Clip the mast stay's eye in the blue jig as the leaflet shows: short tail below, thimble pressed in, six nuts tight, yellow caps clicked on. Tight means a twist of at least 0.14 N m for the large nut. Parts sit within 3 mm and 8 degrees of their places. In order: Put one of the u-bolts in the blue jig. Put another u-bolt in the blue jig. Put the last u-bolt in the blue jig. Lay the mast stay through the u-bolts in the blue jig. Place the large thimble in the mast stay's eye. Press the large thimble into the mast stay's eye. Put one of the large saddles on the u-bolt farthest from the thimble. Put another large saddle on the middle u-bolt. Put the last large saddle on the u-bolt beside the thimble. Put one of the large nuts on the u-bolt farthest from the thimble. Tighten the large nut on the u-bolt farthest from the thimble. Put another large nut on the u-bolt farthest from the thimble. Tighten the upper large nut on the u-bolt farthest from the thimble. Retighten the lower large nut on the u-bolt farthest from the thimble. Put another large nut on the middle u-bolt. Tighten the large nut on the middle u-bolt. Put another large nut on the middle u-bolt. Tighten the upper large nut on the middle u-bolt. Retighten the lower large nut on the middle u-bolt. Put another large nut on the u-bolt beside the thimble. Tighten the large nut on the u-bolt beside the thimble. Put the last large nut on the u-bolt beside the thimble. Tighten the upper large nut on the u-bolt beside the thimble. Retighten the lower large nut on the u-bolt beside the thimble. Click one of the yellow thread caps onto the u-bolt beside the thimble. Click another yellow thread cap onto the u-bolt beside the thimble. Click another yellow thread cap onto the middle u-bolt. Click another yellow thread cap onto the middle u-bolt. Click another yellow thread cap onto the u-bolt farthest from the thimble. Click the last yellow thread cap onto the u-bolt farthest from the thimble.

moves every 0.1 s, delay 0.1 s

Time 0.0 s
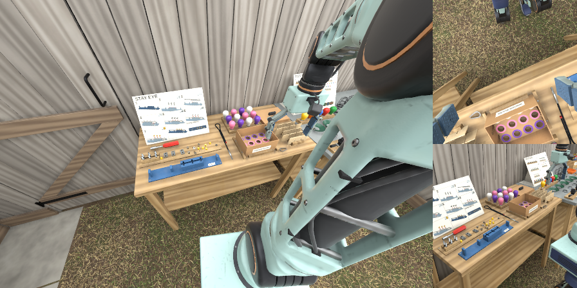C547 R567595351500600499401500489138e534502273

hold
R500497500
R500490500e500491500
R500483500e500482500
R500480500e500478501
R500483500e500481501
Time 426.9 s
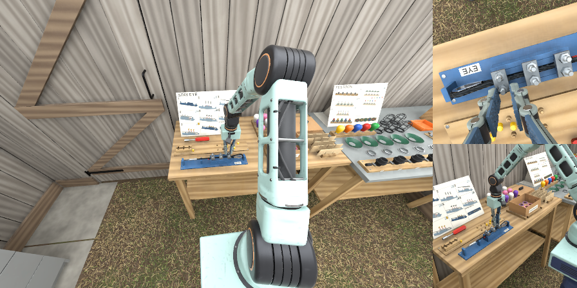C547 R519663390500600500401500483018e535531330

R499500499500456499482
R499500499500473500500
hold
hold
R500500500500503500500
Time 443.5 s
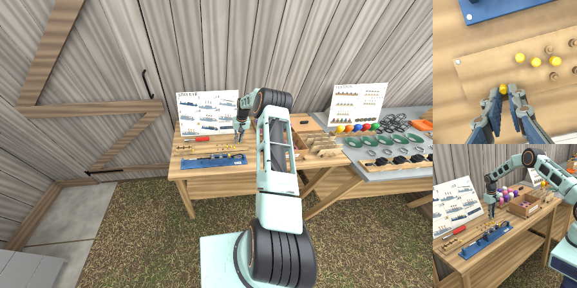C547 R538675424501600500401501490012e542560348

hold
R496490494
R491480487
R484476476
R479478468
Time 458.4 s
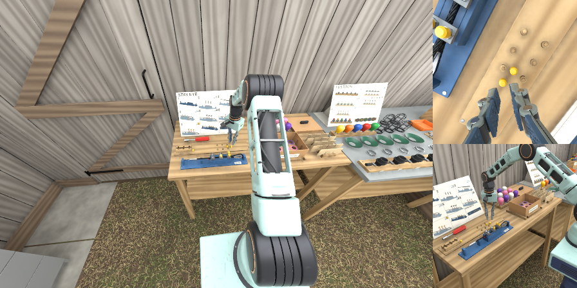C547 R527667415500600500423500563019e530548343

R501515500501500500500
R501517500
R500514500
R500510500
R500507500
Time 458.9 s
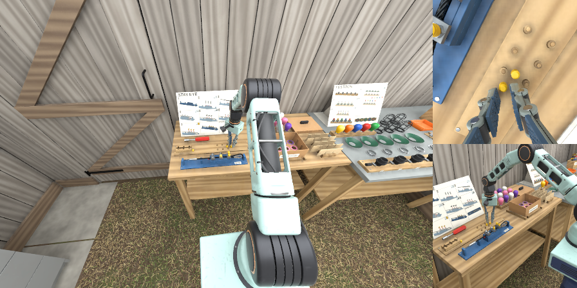C547 R527674415500600500423500563019e530551345

hold
hold
R500500500500500500481
hold
hold
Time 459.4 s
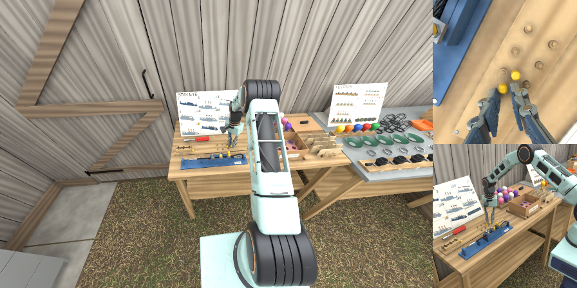C547 R527675415500600501423500563012e530552345

hold
hold
hold
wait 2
R499488499
R498477497500498500500
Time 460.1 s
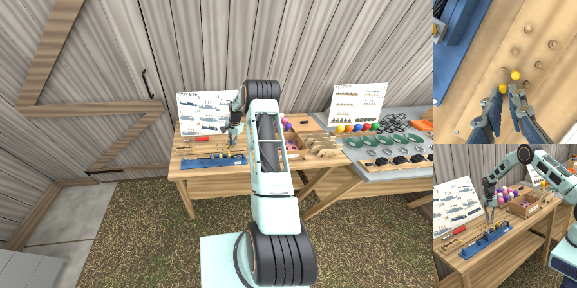C547 R527673415500600501423500563012e530550344

R492477491500491500500
R487484485499485500500
R484488482499482500500
R483488482500481500500
R483487481500482500500
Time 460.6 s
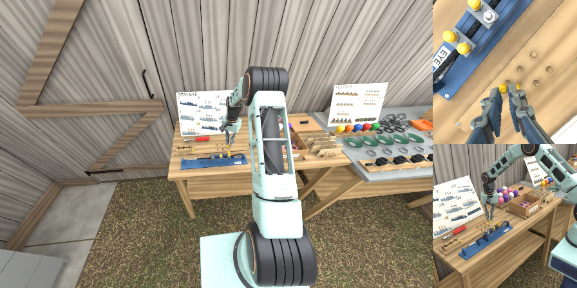C547 R520664408500600501409499541012e529540338

R484488481499482500500
R484488482499482499500
R484488482499482499500
R483487481499482500500
R484489481499482500500
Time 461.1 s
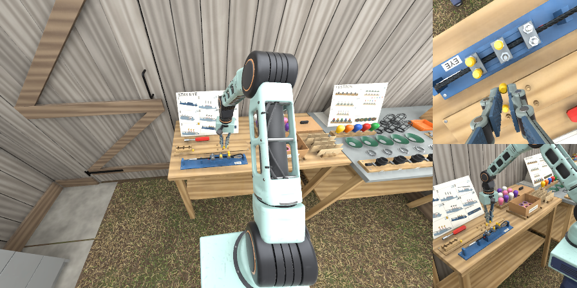C547 R511657397500600501400500507012e528531331

R487494485500485500500
R490500489500490500500
R495501495499495500500
R499501499
hold
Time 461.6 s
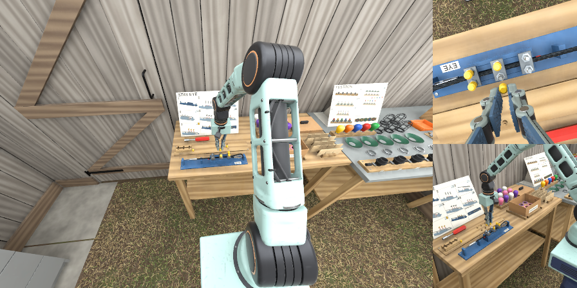C547 R507656392500600500400500490012e527529328

hold
R501501496e505498499
R502503492
R501505493
R501508496
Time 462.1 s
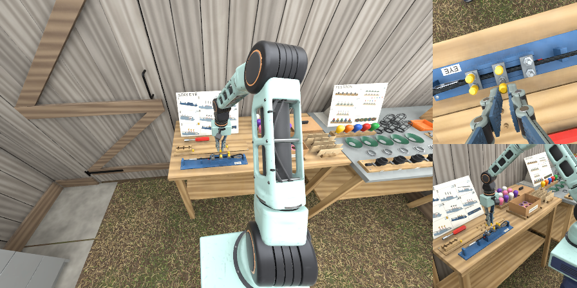C547 R507657390500600500400500490012e529528328

R501507499
R500505500
R500503499
hold
R500500500
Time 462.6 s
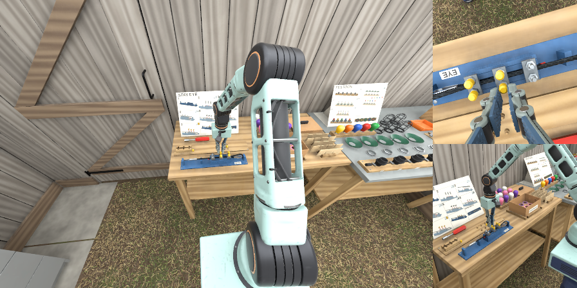C547 R507660390500600500400500491012e529529329

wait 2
R500501500
R500503500
R500505500
R500506500
R500507500
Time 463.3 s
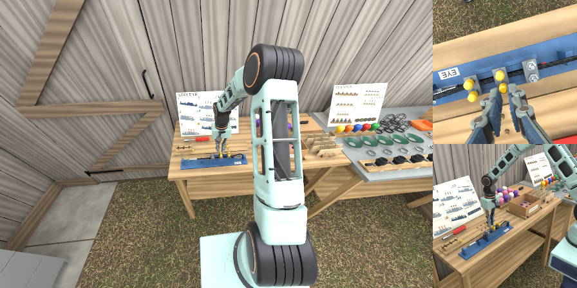C546 R507660390500600500400500491012e528530330

R500508499
hold
hold
R500505499
R500503499
R500500499
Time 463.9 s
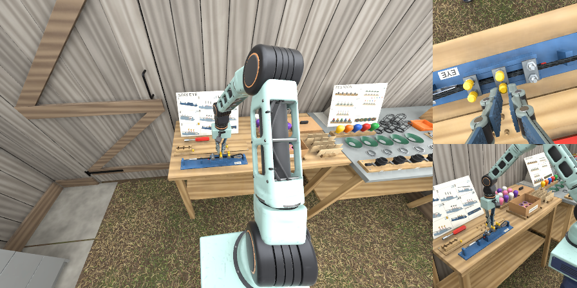C546 R507661390500600500400500491012e528530330

R500498499
R500498500
hold
hold
R500498500500500500510
R500498500500500500507
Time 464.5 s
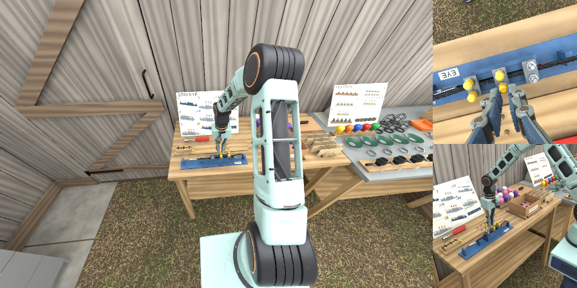C547 R507660389500600500400500491012e529530329

hold
hold
hold
hold
R500492500
R501484502500499500500
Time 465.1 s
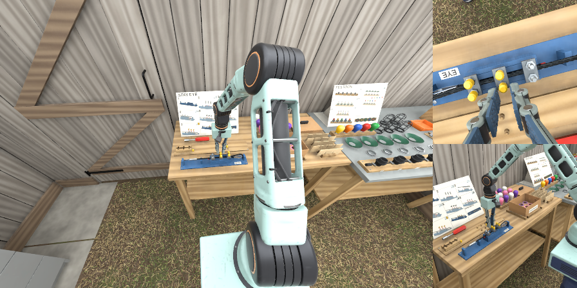C547 R507659390500600500400500491019e529529328

R505487510500497500500
R509496520500494500500
R513507530500491500500
R515515535500490500500
R516519537500489500500
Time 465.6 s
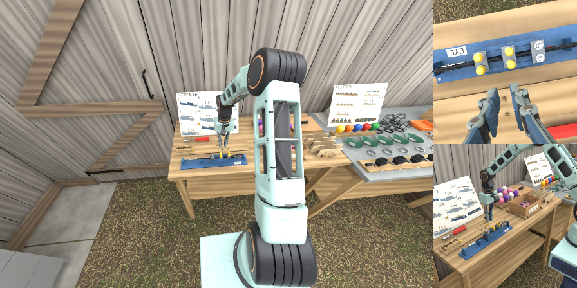C547 R512658402500600500402500478019e532535334

R516520537501489500500
R513519529501492500500
R509517520501494500500
R504510510
R501503503
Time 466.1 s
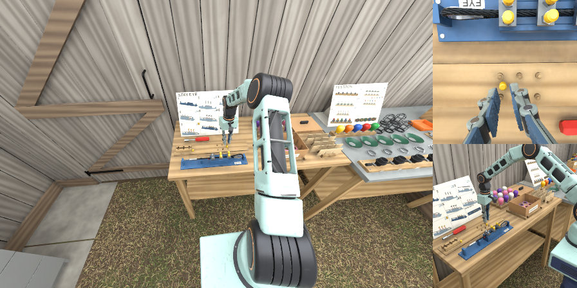C547 R518667415500600499406499465019e536549343

hold
hold
R500507499
R501514498
R501517498
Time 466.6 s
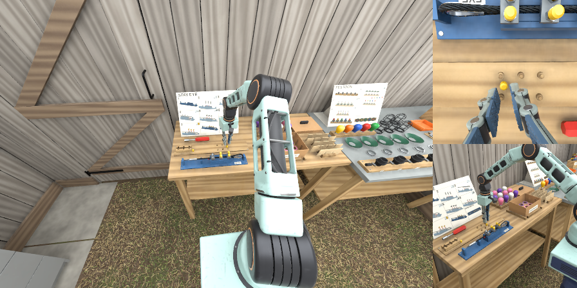C547 R518670415500600500406500465019e536550344

R501515500
R500510500
R500507500
hold
hold
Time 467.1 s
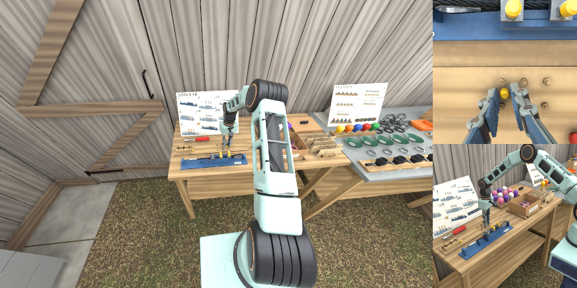C547 R519676414500600500406500465019e535553345

R500499500500500500481
hold
hold
hold
hold
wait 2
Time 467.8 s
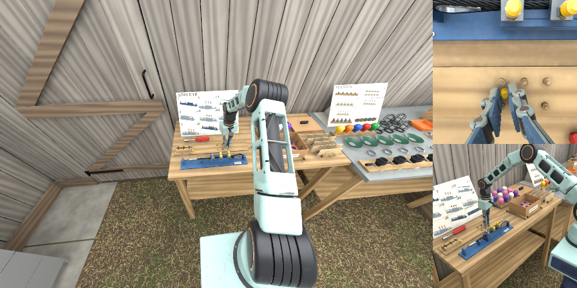C547 R519675414500600500406500465012e535553345

hold
hold
hold
R499489500
R497478497
R489474486500503500500
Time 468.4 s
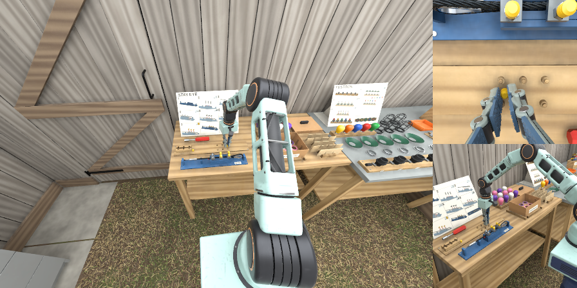C547 R518671414500600500406500465011e535550344

R480476474500507500500
R473478466499509500500
R469480461499510500500
R467482459499510500500
R468483460499510500500
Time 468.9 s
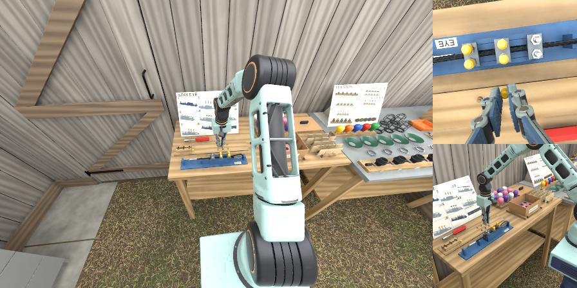C547 R504659396500600501402500481011e527532332

R474489467499509500500
R481496476499506500500
R490500488499503501500
hold
R500501500
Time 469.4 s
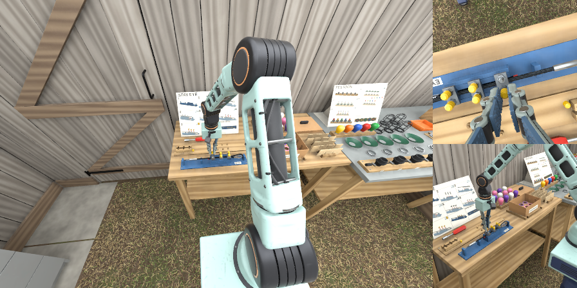C547 R495656385500600501400500490011e522526326

hold
hold
hold
R501500498
R501500495
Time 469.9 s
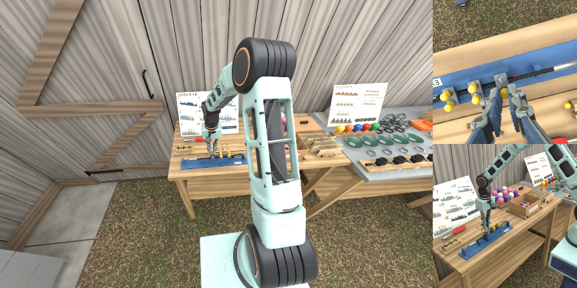C547 R495656385500600500400500490011e522526326

R502501492500500499500
R502502490
R501505494
R501507498
R500507500499500500500
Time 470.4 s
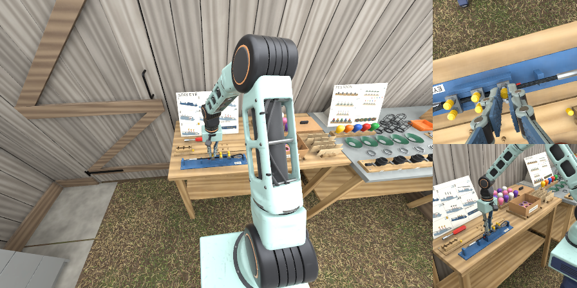C547 R496658381501600500400501490011e522526325

R500504500
R500502500
hold
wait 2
R500501500
R500502500
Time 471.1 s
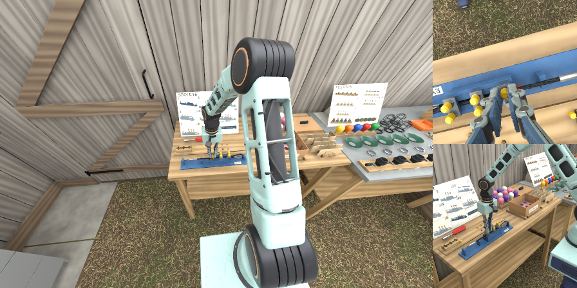C547 R496659381501600500400501490011e521526326

R500505500
R500506500
R500506500
R500507500
hold
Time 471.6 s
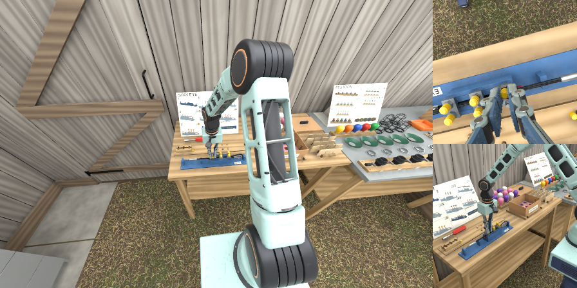C546 R496661382500600500400500490011e521527327

hold
R500505500
R500502500
R500500500
R500498500
hold
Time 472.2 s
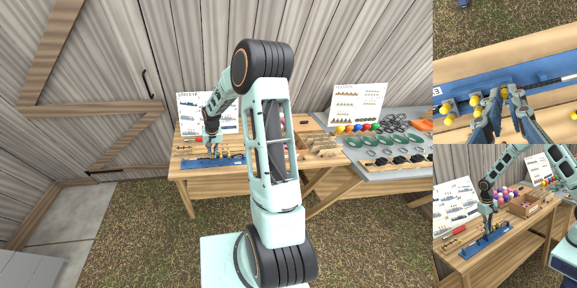C547 R496660381501600500400500490011e521527326

hold
hold
R499498500500500500510
R499498500500500500507
hold
hold
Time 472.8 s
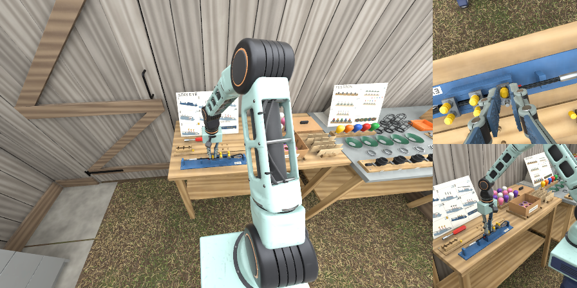C547 R496660381500600500400500490019e521527326

hold
hold
R500491500500501500500
R498483501500503500500
R494487505500509500500e500497497
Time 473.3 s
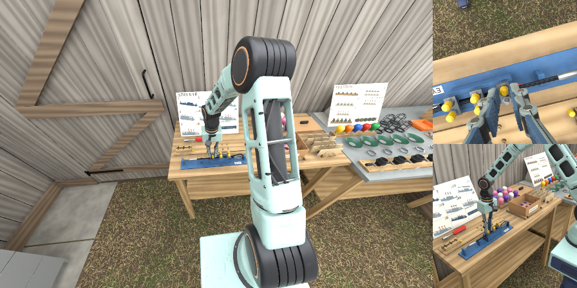C547 R495656382500600500400500492019e521525324

R490498508500514500500
R488504510500517500500
R487504510500518500500
R488504510500518500500
R488505510500517500500
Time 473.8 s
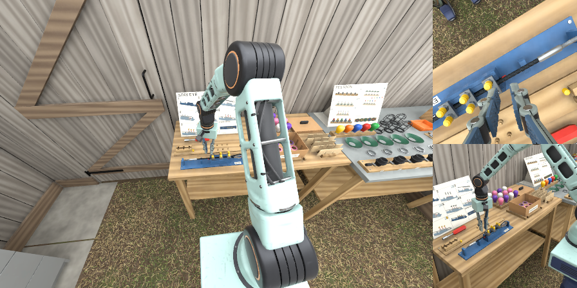C547 R490657387501600500403501523019e516528327

R487504510500517501500
R488504510501517501500
R488504510501518500500
R488505510500518500500
R487504510500518500500
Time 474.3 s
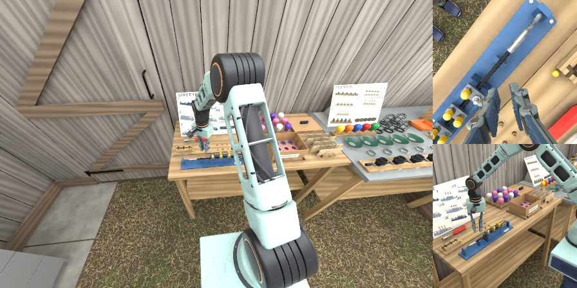C547 R483659392500600500416501554019e510534330

R488504510500517500500
R488504509501517501500
R488505510501517501500
R488504510500517500500
R488504510500518500500
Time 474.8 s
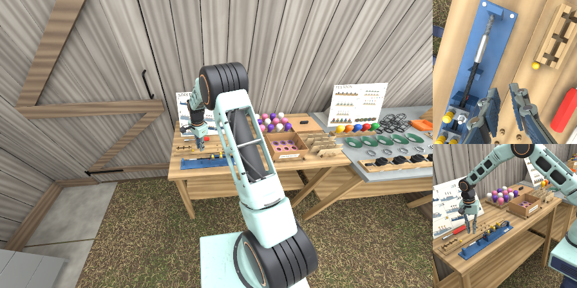C547 R477661397500600500436500576019e504538332

R488504510500518500500
R488504510500517500500
R487505510501517500500
R487504510501517501500
R488504510500518501500
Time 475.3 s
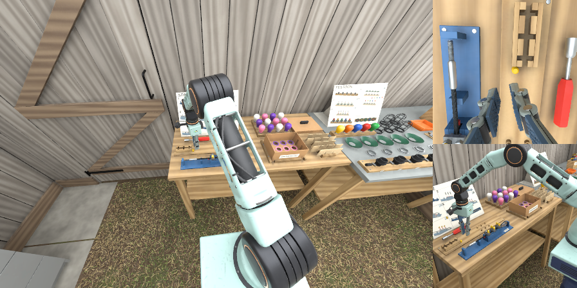C547 R469664403500600500467500594019e497546334

R489505510500518500500
R491508508500514500500
R492509505501510500500
R496506504501505500500
hold
